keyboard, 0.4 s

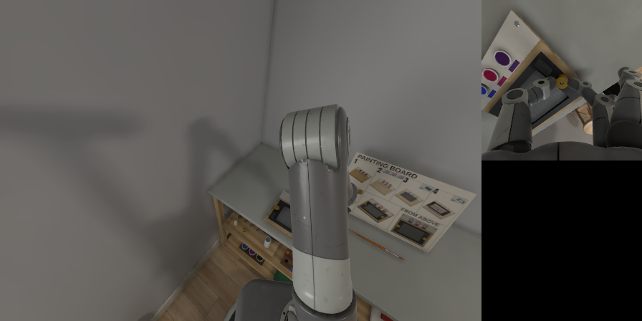R 343 758 357, 1 100 -2, 11 -2 -99, 20, tips 0 -23 175, 30 107 170, 0 21 178, -30 107 170. Base. Camera 808, 0 68 73, 100 0 0

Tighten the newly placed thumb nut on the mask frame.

> x1 thumb 0 -9 2 index 0 4 -2 middle 0 16 5 ring 0 4 -2
